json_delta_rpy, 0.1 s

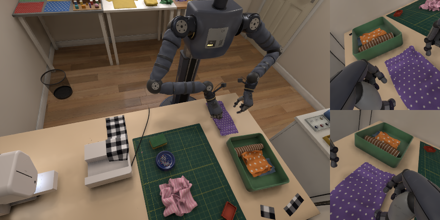R 412 -8 814, -2 32 -95, 100 6 0, 25, tips 15 19 124, 15 74 125, 6 43 74, -10 40 66, -21 40 60. L 405 147 820, -3 -33 -94, -99 11 -1, 22, tips 15 -21 124, 15 -73 125, 6 -43 74, -10 -40 66, -22 -39 59. Base. Camera 874 -573 1677, -54 23 -81, 28 96 8

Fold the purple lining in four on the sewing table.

{"right": {"position": {"x": -0.3, "y": 1.8, "z": -5.9}, "rotation": {"roll": 0.0, "pitch": 0.1, "yaw": -0.5}}, "left": {"position": {"x": 0.9, "y": -3.2, "z": -4.4}, "rotation": {"roll": -0.4, "pitch": 0.0, "yaw": 1.3}}}
